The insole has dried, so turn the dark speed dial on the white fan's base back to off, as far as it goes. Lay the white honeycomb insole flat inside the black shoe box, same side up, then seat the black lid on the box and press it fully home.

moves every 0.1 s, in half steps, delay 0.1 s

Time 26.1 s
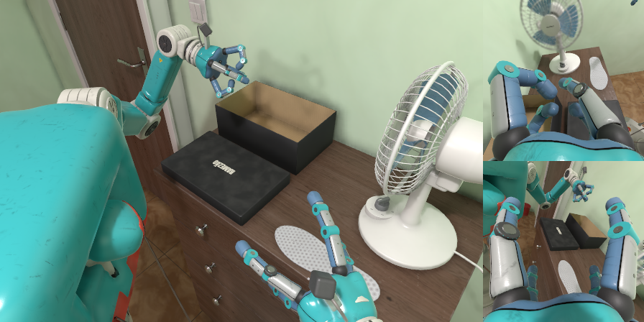C541 R511595315462507592586540532126t500427623i572500623m500572623r428500623e482634234 L497597427577527443464444425005t500500623i519500591m500481591r481500591e416641467

L571522421476486545500e583452516
L566528417479480544500e592458505
L562530416480474543500e597462491
L556534420482468539500e598474477
L553538424485464536500e600488461
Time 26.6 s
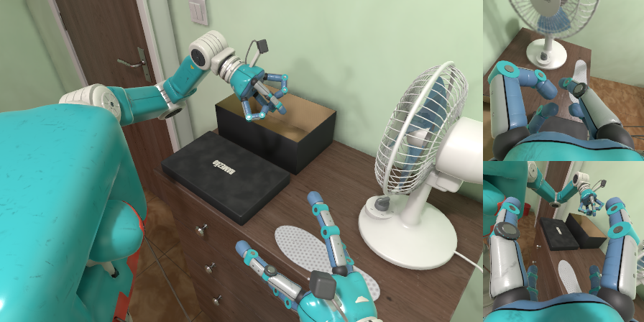C541 R511595315462507592586541532126t500427623i572500623m500572623r428500623e482634234 L515606405571546446503422438005t500500623i519500591m500481591r481500591e438628470

L546544430486460532500
L542546439486458525500
L538546451487454517500
L535548464487450513500
L531546479486450505500
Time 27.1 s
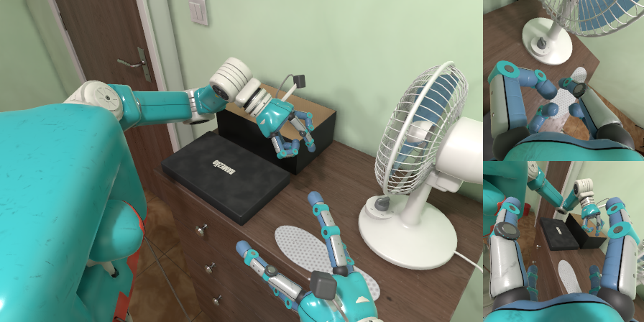C541 R511595315462507592586541532126t500427623i572500623m500572623r428500623e482634234 L528619388573560466544421457005t500500623i519500591m500481591r481500591e461629456

L529546492486450499500
L528544506485454493500
L529540512486458489500e491536476
L533540513488468489500e501484516
L539538512492478491500e518422552
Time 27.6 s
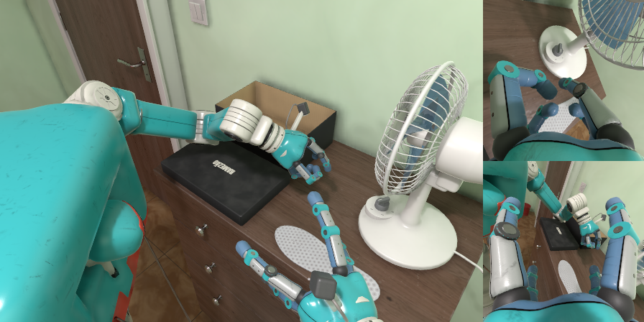C541 R511595315462507592586541532126t500427623i572500623m500572623r428500623e482634234 L537631387582556492556418490005t500500623i519500591m500481591r481500591e464639445

R499496502 L546536512496488495500e525406549
L547536508497494498500e525426524
L543534503e521448509
L536528502e519462502
L526518502e516472499
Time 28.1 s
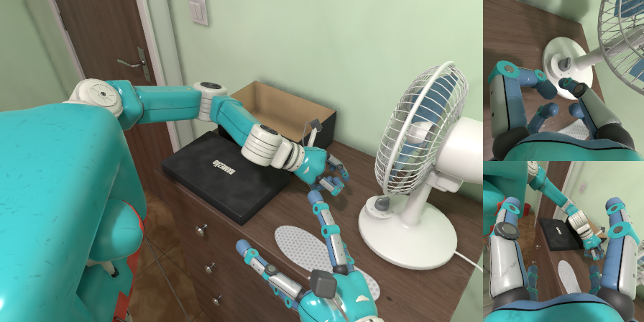C541 R511594315462507592586540532126t500427623i572500623m500572623r428500623e482633234 L549643389585553500553415500005t500500623i519500591m500481591r481500591e470621453

L516510499e511482498
L506504499
hold
hold
hold
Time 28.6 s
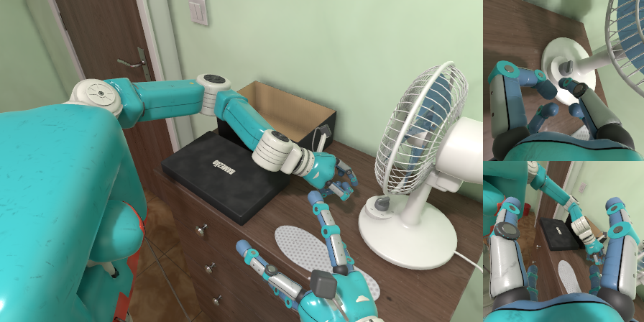C541 R511594315462507592586541532126t500427623i572500623m500572623r428500623e483634234 L553646389585553500553415500005t500500623i519500591m500481591r481500591e472617453

hold
hold
L497496500
L496494499
hold
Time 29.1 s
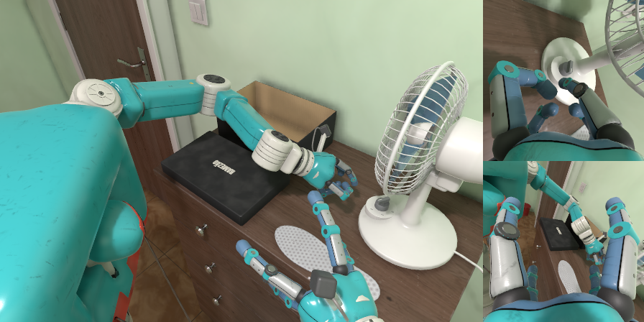C541 R511594315462507592586541532126t500427623i572500623m500572623r428500623e483634234 L553646389585553500553415500005t500500623i519500591m500481591r481500591e472617453

L498496499
hold
hold
hold
hold
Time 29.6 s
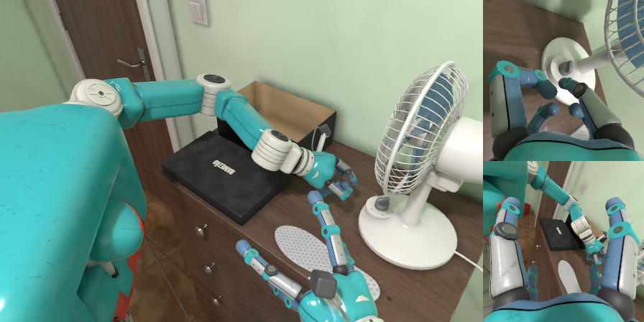C541 R511594315462507592586541532126t500427623i572500623m500572623r428500623e483634234 L553646389585553500553415500005t500500623i519500591m500481591r481500591e472617453

hold
hold
hold
hold
hold
